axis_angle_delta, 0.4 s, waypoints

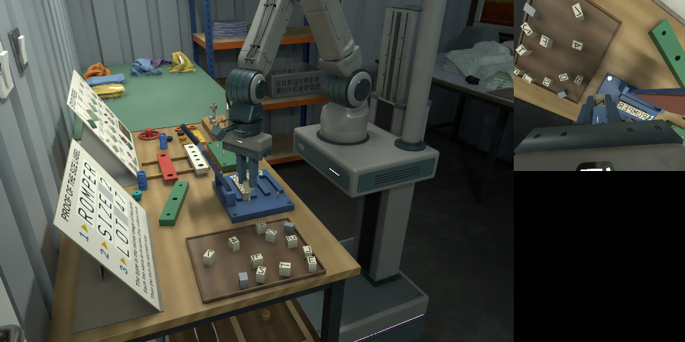R 465 205 119, 1 1 -100, 50 -87 0, 21. Base. Camera 760 981 569, -34 -82 -46, -92 39 -1

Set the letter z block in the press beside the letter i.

position: -4.4 -8.1 0.0; rotation: -0.01 0.02 1.00 39.2; gripper: 0.0
base: 0.0 0.0 0.0
